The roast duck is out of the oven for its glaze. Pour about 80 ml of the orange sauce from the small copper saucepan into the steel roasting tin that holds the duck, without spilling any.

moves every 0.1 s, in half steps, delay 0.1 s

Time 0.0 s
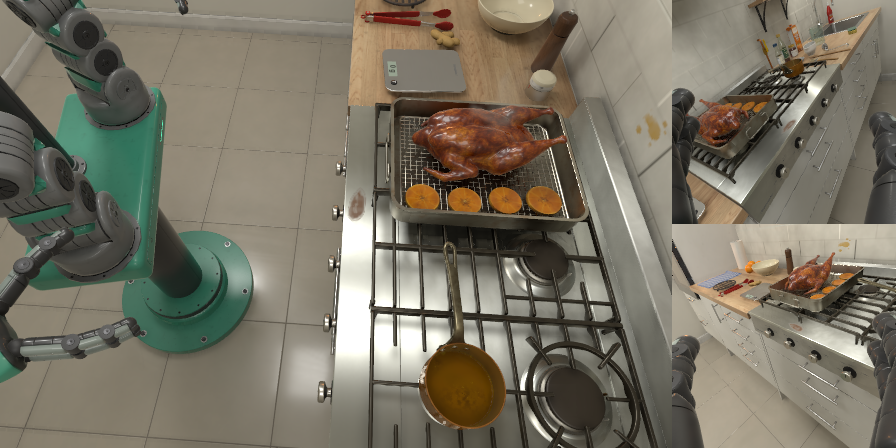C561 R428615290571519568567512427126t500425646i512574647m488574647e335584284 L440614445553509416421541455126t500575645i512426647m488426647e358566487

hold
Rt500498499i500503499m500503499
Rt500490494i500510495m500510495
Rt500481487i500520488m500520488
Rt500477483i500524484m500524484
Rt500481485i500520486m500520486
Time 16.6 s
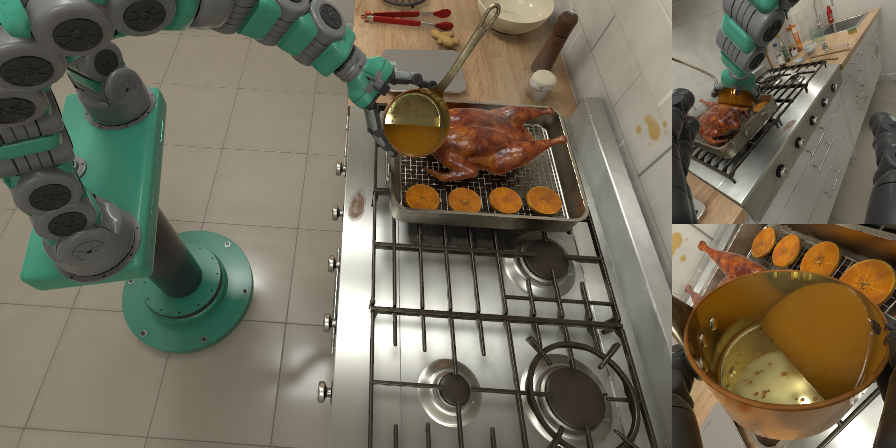C561 R537643385577561481441555441122t500429647i512570647m488567647e437571368 L440614445553509416421541455126t500575645i512426647m488426647e358566487

R499496498502500501500
R499498498502500501500
R499496498504500499500
R498496499504500499500
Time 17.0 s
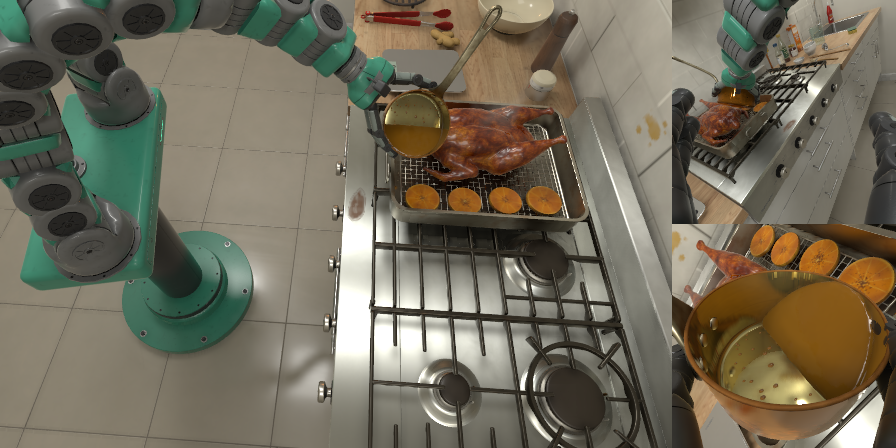C561 R538643385577562482441556442122t500430647i512570647m488567647e438570366 L440614445553509416421541455126t500575645i512426647m488426647e358566487

R498496499504500499500
R499498498504500499500
R499496498504500499500
hold
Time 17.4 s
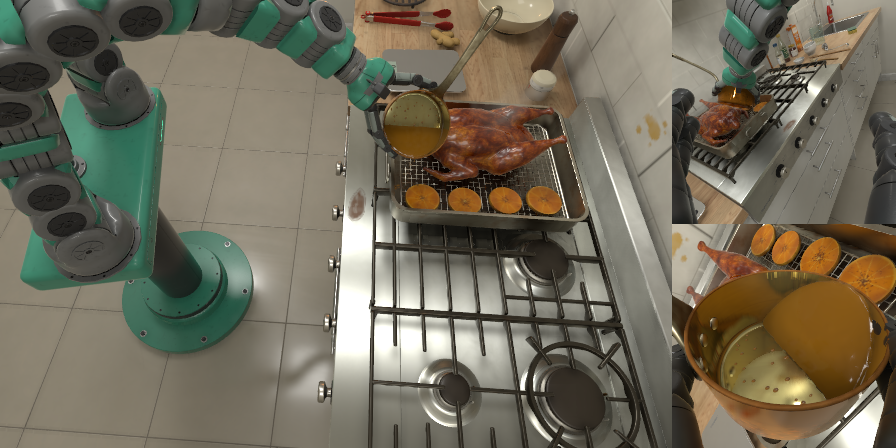C561 R538643385577562484441558444122t500430647i512570647m488567647e437570365 L440614445553509416421541455126t500575645i512426647m488426647e358566487

R498496501504500499500
hold
R499496498504500499500
hold
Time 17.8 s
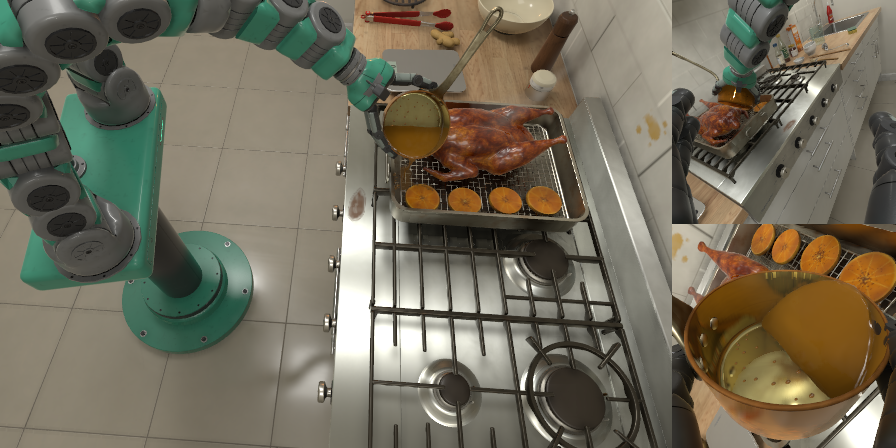C561 R537643384577562485441559445122t500430647i512570647m488567647e437570364 L440614445553509416421541455126t500575645i512426647m488426647e358566487

R499496498504500499500
R498496501504498501500
R498496499504498501500
R498496499504500499500
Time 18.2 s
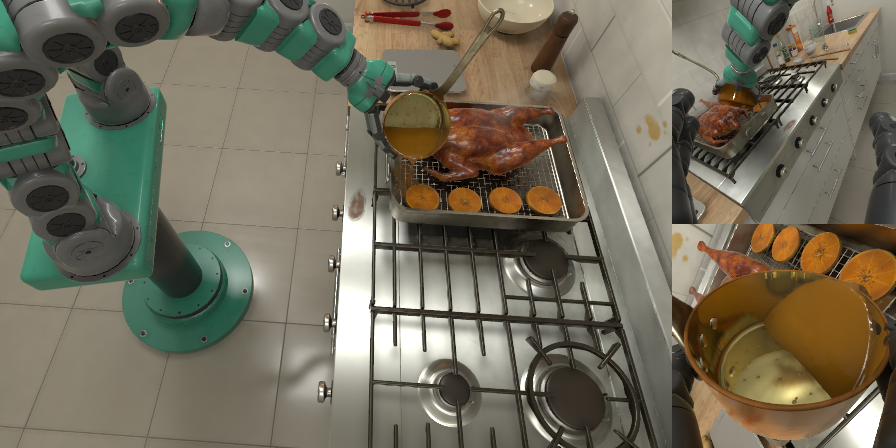C561 R537643384577563487441561446122t500430647i512570647m488567647e437570362 L440614445553509416421541455126t500575645i512426647m488426647e358566487

R499496498504500499500
R500496500504500499500
R499496498504500499500
R498496499504500499500
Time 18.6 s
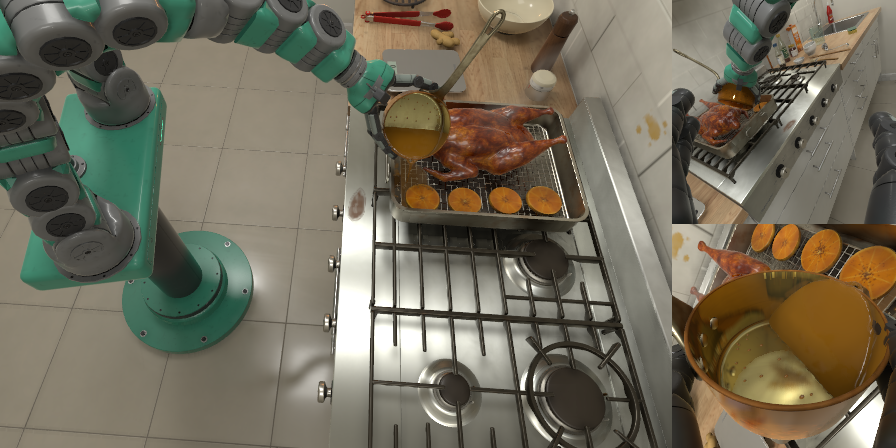C561 R537643384577563489442562448122t500430647i512570647m488567647e437570361 L440614445553509416421541455126t500575645i512426647m488426647e358566487

R499496498506500498500
R499496498
R499496498504500499500
R498494499504500501500
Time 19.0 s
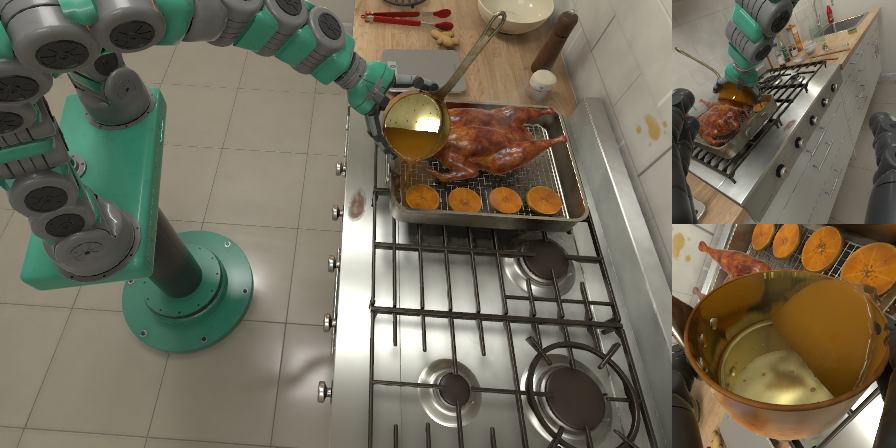C561 R537643384577563491442564450122t500430647i512570647m488567647e437570359 L440614445553509416421541455126t500575645i512426647m488426647e358566487

R498496499506500500500
R499496498
R499496496504500499500
R499496496506500498500
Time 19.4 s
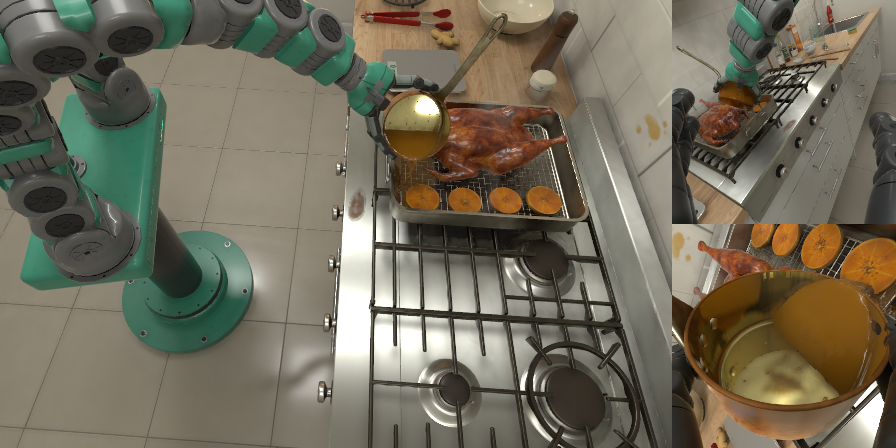C561 R537643383577563493442566452122t500430647i512570647m488567647e437570357 L440614445553509416421541455126t500575645i512426647m488426647e358566487

R499496498506500498500
R499496498506500498500
R499494498
R499494498504500499500
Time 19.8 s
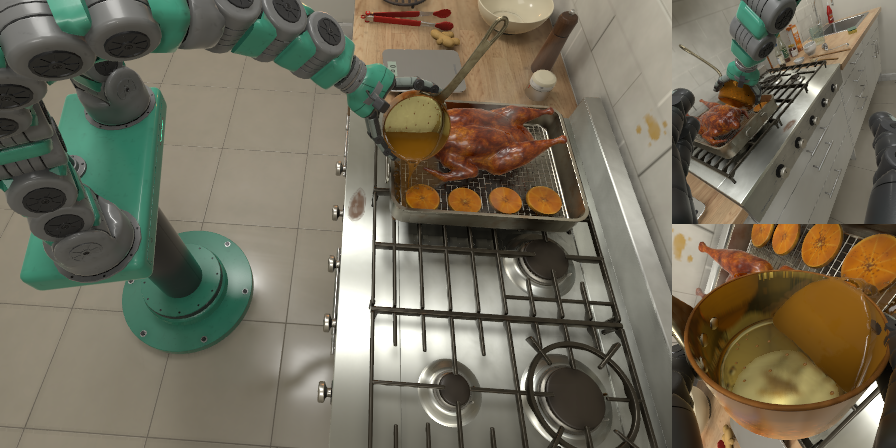C561 R537643383578563495442567454122t500430647i512570647m488567647e436570355 L440614445553509416421541455126t500575645i512426647m488426647e358566487

R498494499506500500500
R498496499506500500500
R499496498506500498500
R499496498506500498500
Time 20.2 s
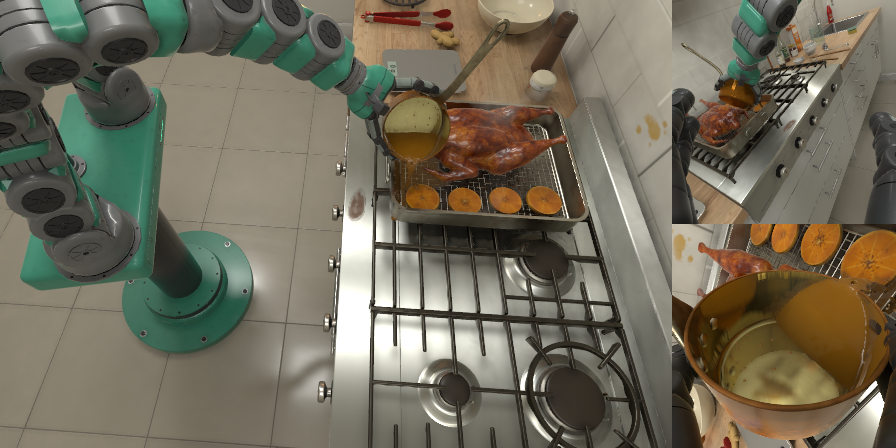C561 R537643383578563497442569457122t500430647i512570647m488567647e436570353 L440614445553509416421541455126t500575645i512426647m488426647e358566487

R499496496506500498500
R499496496506500498500
R499496496506500500500
R499496496506500500500e498498494
